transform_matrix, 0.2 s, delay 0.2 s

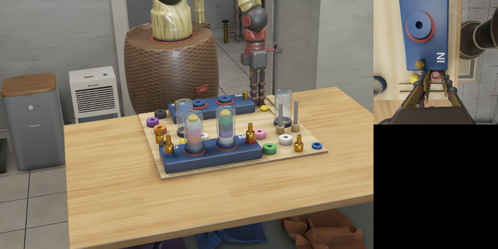R 506 -31 32, 1 0 -100, -91 41 -1, 28. Base. Camera 1724 -1244 769, -72 54 -44, 62 78 -6
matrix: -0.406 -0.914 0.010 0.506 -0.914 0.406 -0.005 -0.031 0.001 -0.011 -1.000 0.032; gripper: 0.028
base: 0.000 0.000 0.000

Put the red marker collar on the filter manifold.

matrix: -0.311 -0.950 0.006 0.506 -0.950 0.311 -0.007 -0.048 0.005 -0.008 -1.000 0.102; gripper: 0.026
